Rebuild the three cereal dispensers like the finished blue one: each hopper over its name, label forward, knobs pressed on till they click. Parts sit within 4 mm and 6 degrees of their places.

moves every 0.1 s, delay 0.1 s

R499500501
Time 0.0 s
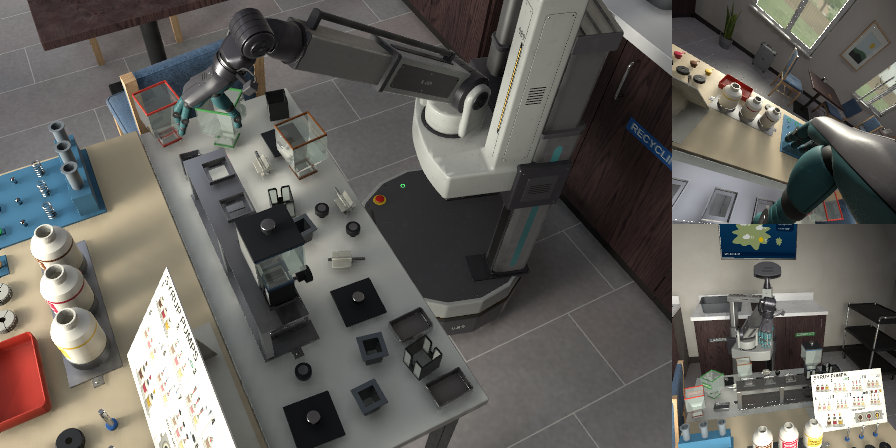C553 R433727484500600500401500484093t515490622i521603619m504605623r487605619l472601598e476691505

R499499501
R499495501e500495500
R499490501e500490500
R499486501e500486500
R499483501e500483500
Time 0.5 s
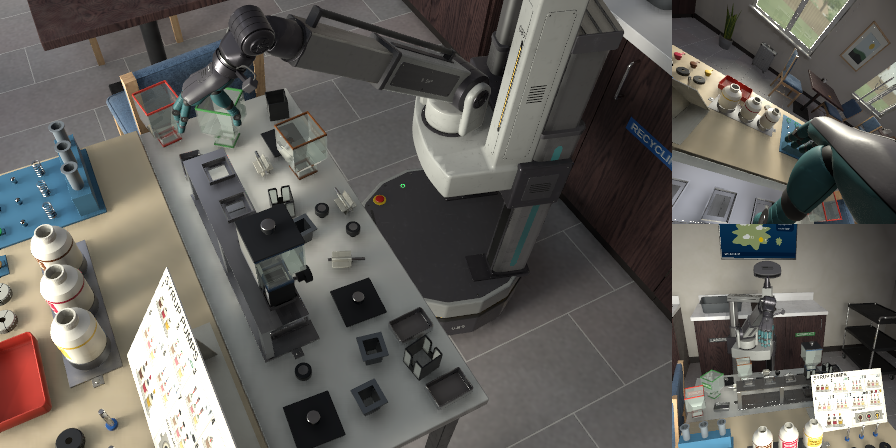C553 R433724484500600500401500484093t515490622i521603619m504605623r487605619l472601598e476687505

R499478501e500478500
R499474501e500475499
R499475501e499475499
R499477501e500477500
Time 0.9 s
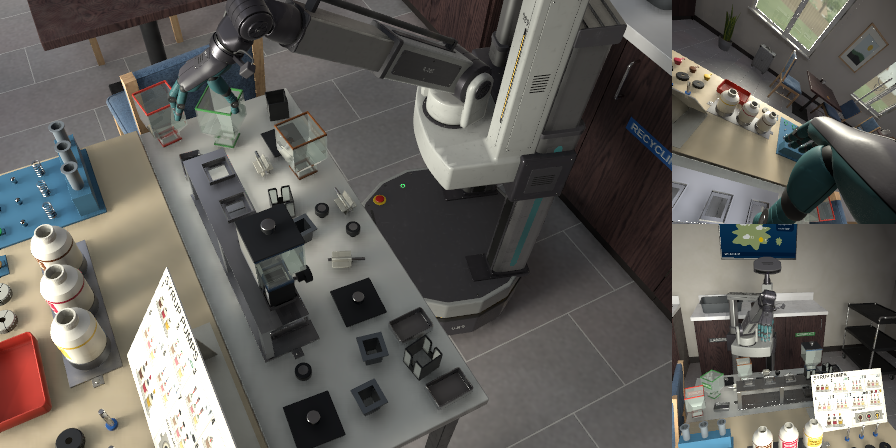C553 R433715484500600500401500484093t515490622i521603619m504605623r487605619l472601598e476679505

R499477501e500477500
R499478501e500478500
R499479501e500479500
R499478501e499479500
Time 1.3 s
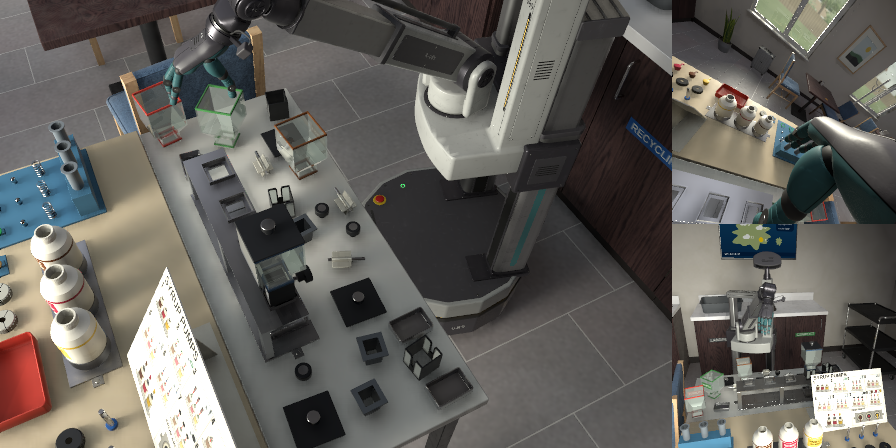C553 R433705484500600500401500484093t515490622i521603619m504605623r487605619l472601598e476669505

R499479501e500479500
R499481501e500481500
R499481501e500481500
R499481501e500481500
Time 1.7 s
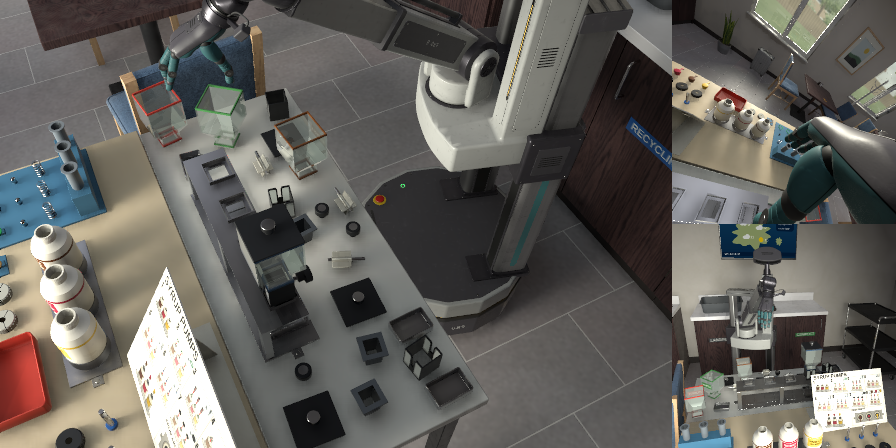C553 R433696484500600500401500484093t515490622i521603619m504605623r487605619l472601598e476658505

R499481502e500481500
R499480502e500480500
R499477501e500477500
R499477501e500477499
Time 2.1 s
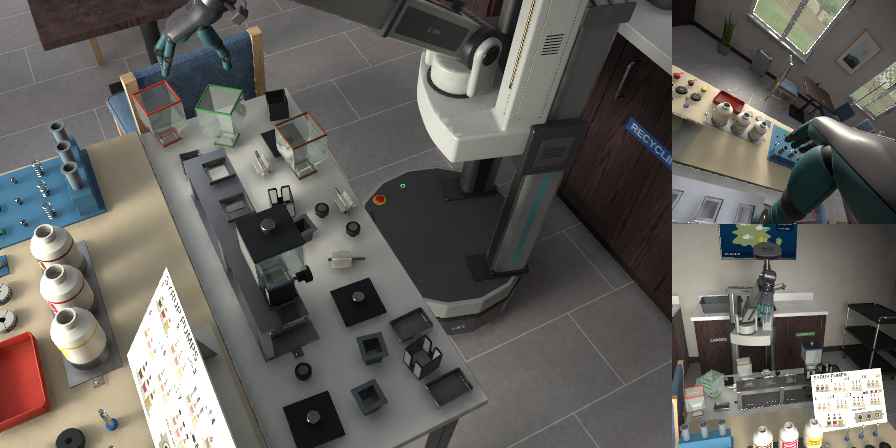C553 R433688484500600500401500484093t515490622i521603619m504605623r487605619l472601598e476652505

R499476501e500477499
R499479501e499479499
R499480501e500480500
R499480501e500480500
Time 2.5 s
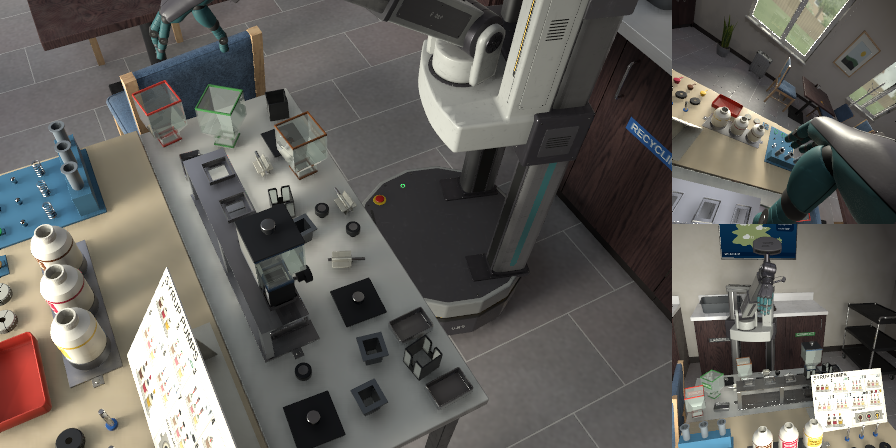C553 R433677484500600500401500484093t515490622i521603619m504605623r487605619l472601598e476640505

R498479501e500479499
R498479501e499479500
R499479502e500479501
R499481502e500481500
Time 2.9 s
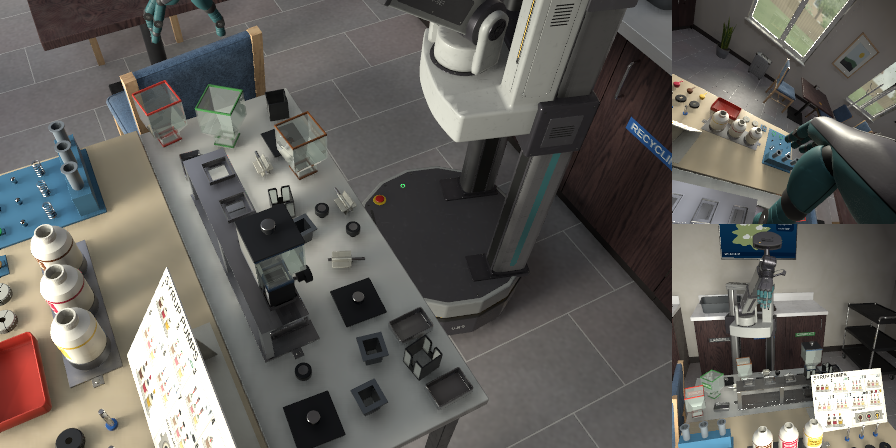C553 R433669484500600500401500484093t515490622i521603619m504605623r487605619l472601598e476633505

R499485501e500485499
R499490501e501489500
R499495501
hold
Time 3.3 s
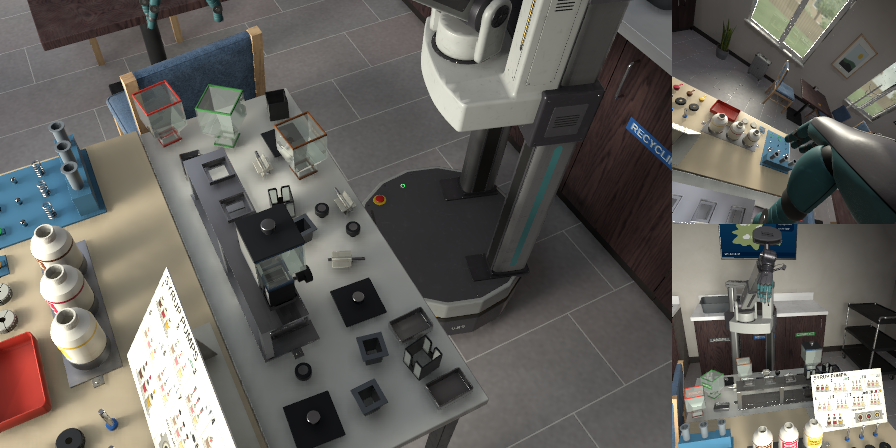C553 R433663484500600500401500484093t515490622i521603619m504605623r487605619l472601598e476626505

hold
hold
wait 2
Rr500499500
Ri501500500m501500500r500482503l500494503
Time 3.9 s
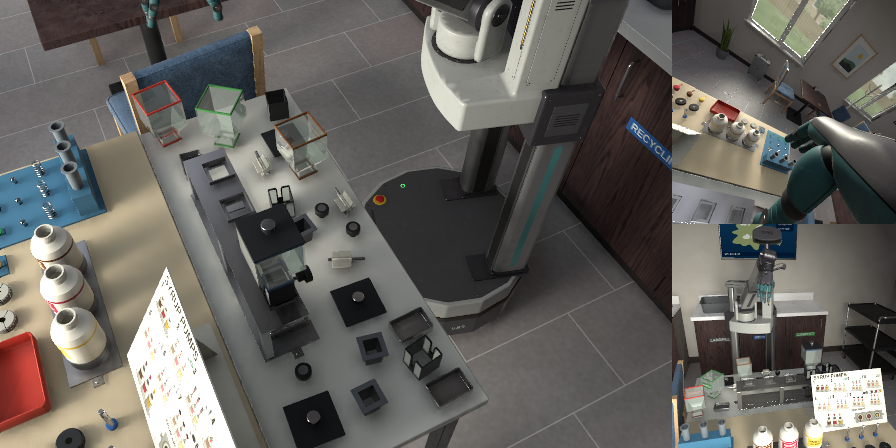C553 R433662484500600500401500484093t515490622i521603619m504605623r487605619l472601598e476626505

Ri502500500m502500500r501452496l501474507
Ri502500500r502439475l507445495
Rr503450462l509442475
Rr503474464l507463469
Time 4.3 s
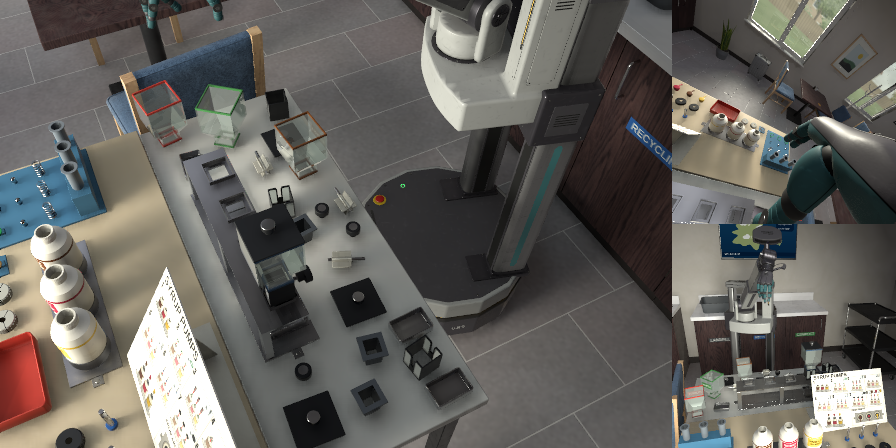C553 R433662484500600500401500484093t515490622i523603619m506605623r489541599l478547596e476626505

Rr501492484
Rr501498496l503496489
R499499501r500499497l502498495
R502497500r500499495
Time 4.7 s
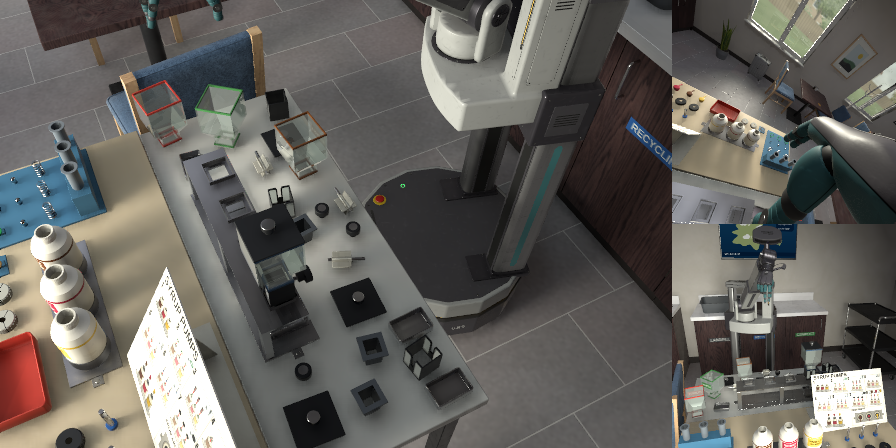C553 R433662484500600500401500484093t515490622i523603619m506605623r491532582l482533572e476626505

R506497498t500502500i500499501m500498500
R514512493500498501500t500505500i500496502m500495500l500500499
R523530489500495501500t500508500i500493502m500492500
R530542487499494501500t500510500i500491503m500490500
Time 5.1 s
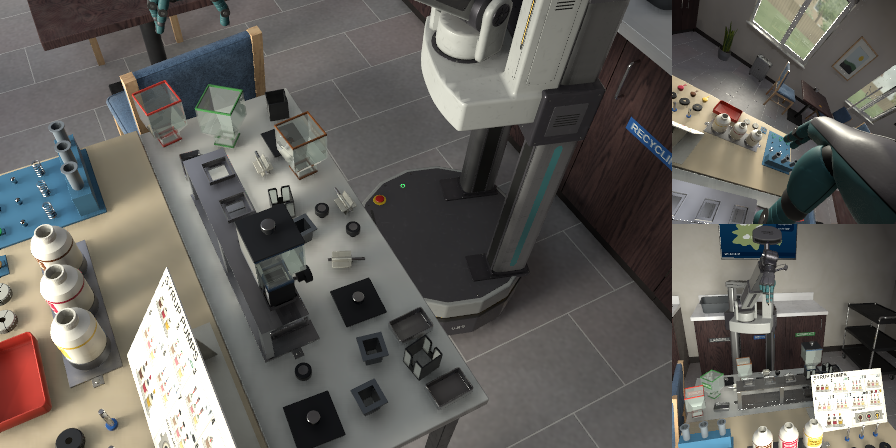C553 R439668481499600500402499481089t515495622i523599620m506600623r491532578l482533570e482631503

R532545486499495501500t500511500i500490502m500489500
R533546485499495501500t500511500i500491502m500489500
R534546484499495501500t500511500i500491501m501489500
R534545484499496501500t500509500i500491500m501489500
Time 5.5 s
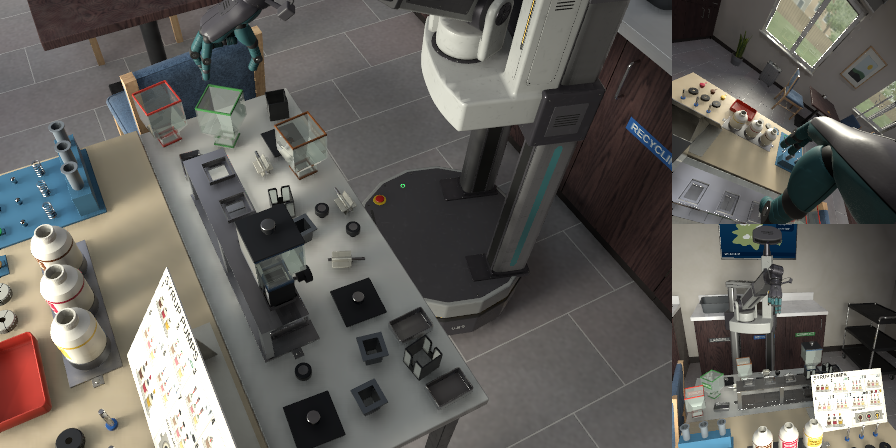C553 R452685475497600499403497474066t515507622i523589623m506588623r491532578l481533570e493646502

R535545484500496501500t500506500i500490500m500489500
R535545484500496501500t500505500i500490500m500489500
R534545484499496501500t500505500i500489500m500489500
R534545484499496500500t500506500i500489500m500490500
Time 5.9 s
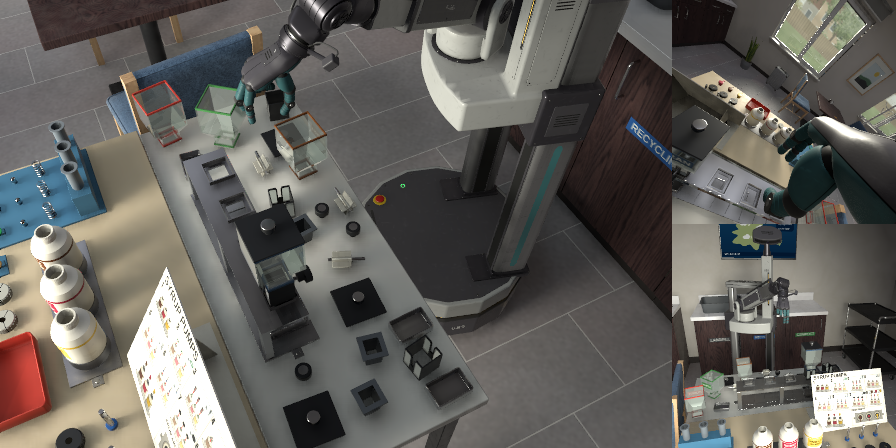C553 R470708466494600499406494468041t515517622i523574623m506572623r491532578l481533570e512669498

R535544484499496500500t500507500i500494500m500495500
R536544484499496500500t500507500i500494500m500496500
R535544485499496501500t500508500
R535544484499496500500t500505500
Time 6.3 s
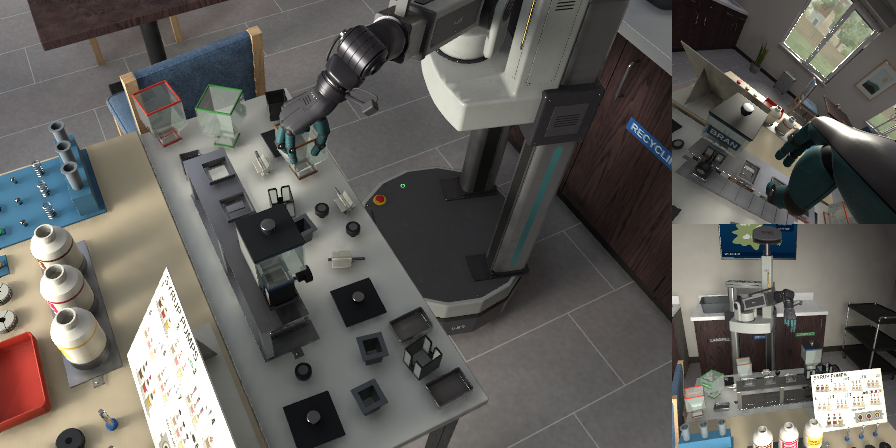C553 R484724460493600498407493463027t515524622i523566623m506566623r491532578l481533570e522681496

R535544484500497500500t500505500
R535544483500497500500t500506498i500497499m500497499l501500500
R535544483499497500500t499503500i501500500m500500499l501500501
R536545484499497500500i500501500m500501500
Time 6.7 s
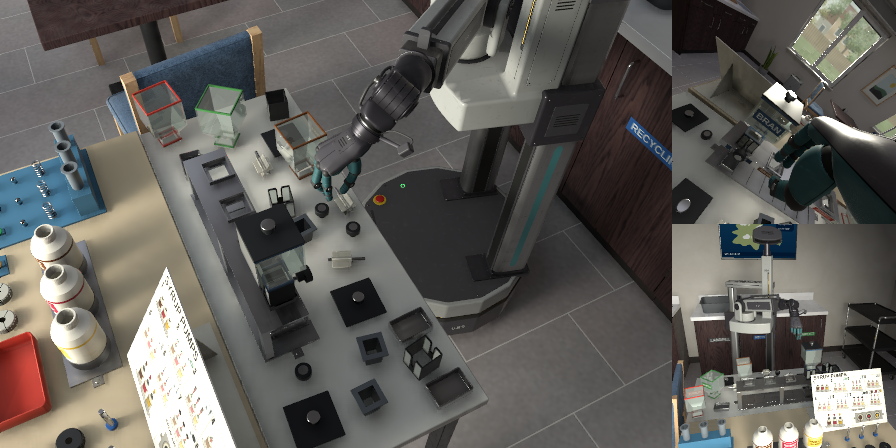C553 R502746452492600497410491458017t515531621i524563623m506563622r491532578l482532570e538702491

R536545484499497500500
R536544484499497500500
R535543483499497500500
R535544483
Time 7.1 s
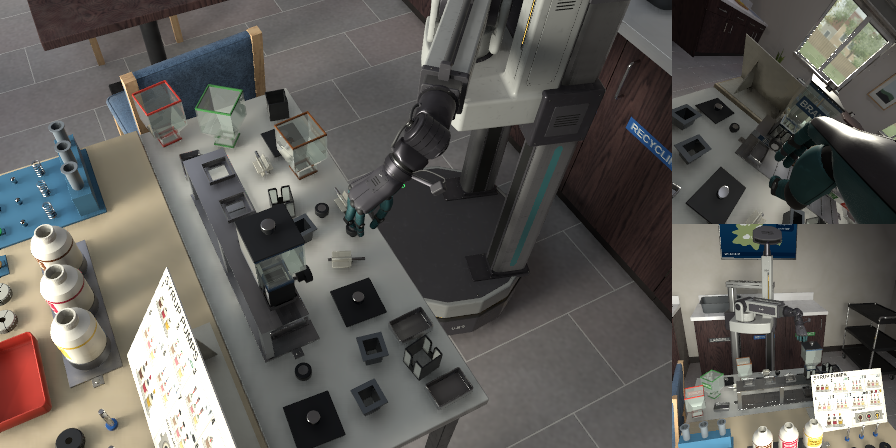C553 R518766444491599495411490455019t515531622i523565623m506565623r491532578l482532570e551718487

R535545484500499500500
R535545484
R534544484500499499500
R534545483
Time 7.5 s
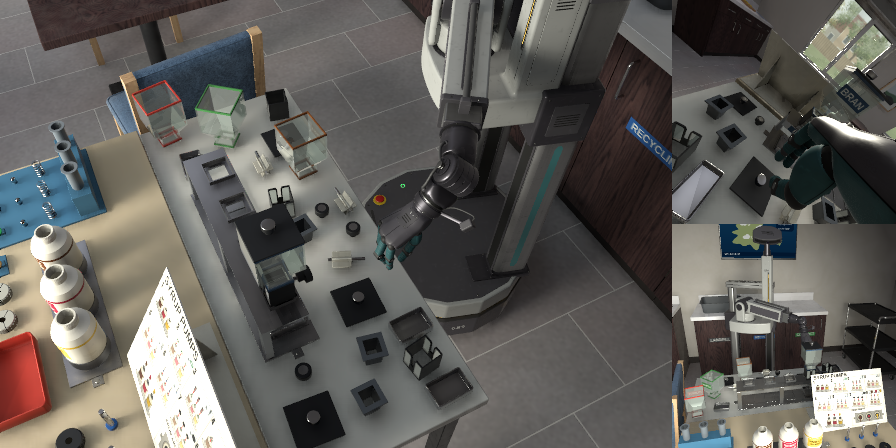C553 R533786437490599495412489454019t515531622i523565623m506565623r491532578l482532570e563734480

R533545484
R531545484
R528543486
R521536490
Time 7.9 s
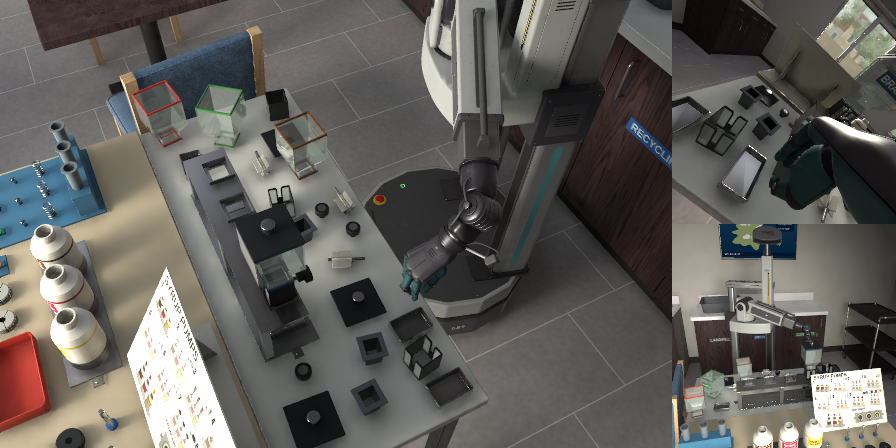C553 R547805430490599496412489454019t515531622i523565623m506565623r491532578l482532570e575750472

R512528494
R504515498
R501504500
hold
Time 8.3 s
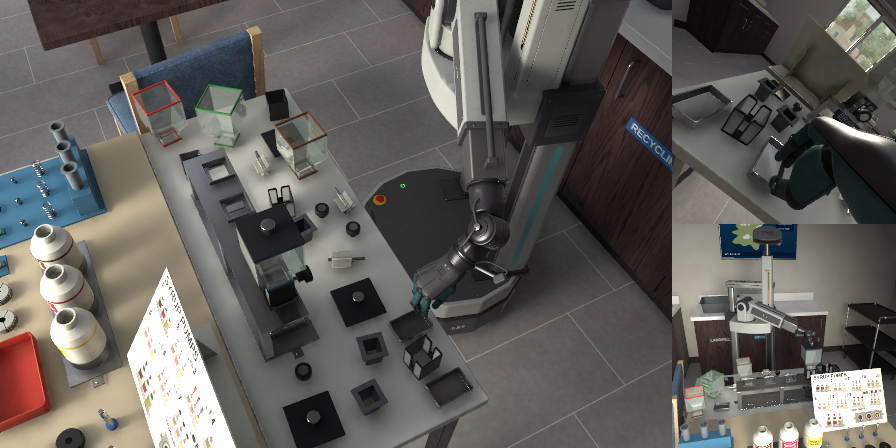C553 R550813428491599495412490453019t515531622i523565623m506565623r491532578l482532570e577757470

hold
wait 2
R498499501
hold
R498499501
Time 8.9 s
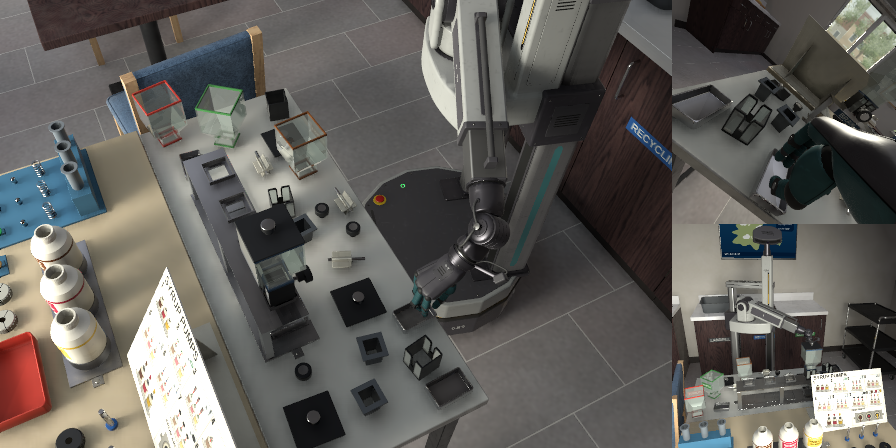C553 R550813428491599495412490453019t515531622i523565623m506565623r491532578l482532570e577757470

hold
hold
R501503506
R503507513
R505509517499499500500
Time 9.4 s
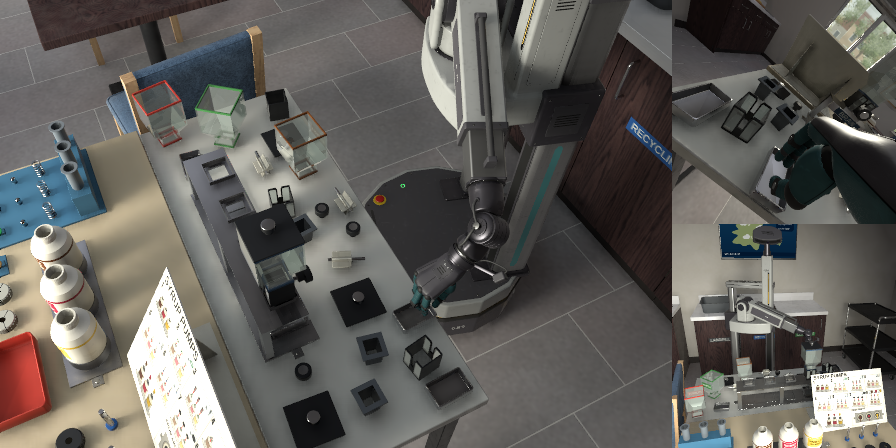C553 R551814430491599496412490453019t515531622i523565623m506565623r491532578l482532570e577757471

R505510517t500503500i500499500m500498500
R503515513t500503499i501500500m500499500
R501518507t501508498i500497500m500497499r500499498l501500499
R500517502t500501500i500499500m500499500r500500499l500500501
